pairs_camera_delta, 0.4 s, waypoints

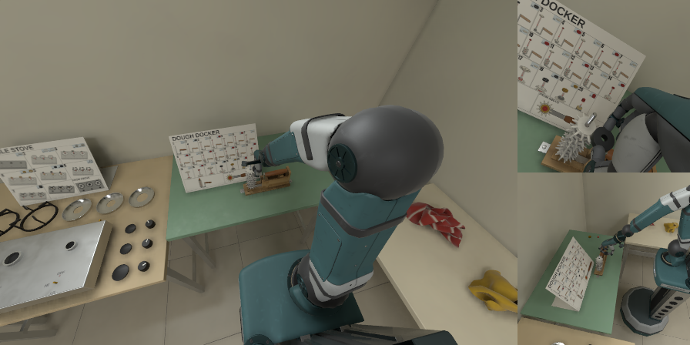R -13 -11 757, -19 64 74, -6 -76 65, 14, tips 17 26 107, 17 66 108, 6 44 63. Base. Head -10 50. Camera 778, 0 -64 -77

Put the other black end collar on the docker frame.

position x=+4 y=-11 z=+2 rotation rx=+0.5 ry=+0.5 rz=+0.3 grip=-14 thumb thumb_x=+1 thumb_y=+6 thumb_z=-3 index index_x=+1 index_y=-8 index_z=-3 middle middle_x=+0 middle_y=+0 middle_z=+0 | base forward=+0 left=+0 turn_left=+0.0
